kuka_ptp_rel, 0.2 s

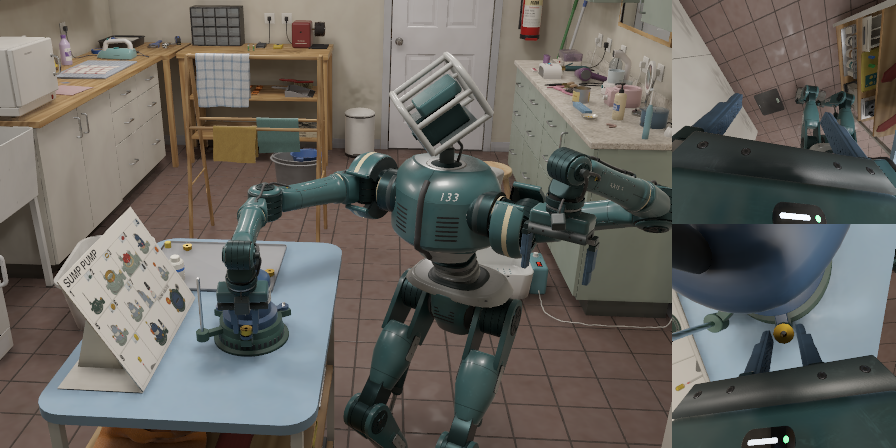R joints 92 25 -93 60 -88 101 -4, 562 -212 82, -16 -13 -98, -63 78 0, 33. L joints 168 70 -135 103 119 -115 29, 331 402 319, 0 0 -100, 0 -100 0, 110. Torso joints 325. Base. Camera 1560 784 924, -74 -55 -39, -59 80 0

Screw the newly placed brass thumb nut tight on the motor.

R: PTP_REL {A1 0.84, A2 1.60, A3 -1.36, A4 6.25, A5 -3.19, A6 -2.14, A7 -20.55}
L: PTP_REL {A1 -0.01, A2 0.10, A3 -0.04, A4 0.13, A5 -0.07, A6 0.06, A7 0.04}
SET_torso({t1 0.8})
